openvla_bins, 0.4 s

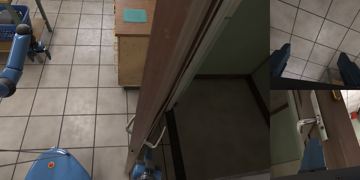R 55 258 712, 12 -42 90, -96 -30 -1, 0. L -610 -207 1124, -7 49 87, -97 16 -17, 94. Camera 1828, 7 -52 -85

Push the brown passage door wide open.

141 93 116 152 117 119 1 128 128 128 128 128 128 255
